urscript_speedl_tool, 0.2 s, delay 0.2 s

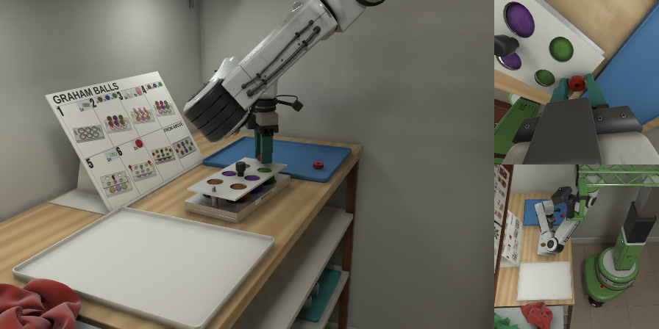R 39 374 1169, 0 100 0, -28 0 96, 38. Base. Camera 448, 0 32 95, 100 1 0

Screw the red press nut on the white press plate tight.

speedl(in_tool([0.000, 0.000, 0.000, 0.00, -0.01, -0.07]), a=5)
rq_move(255)
set_base([0.000, 0.000, 0.00])
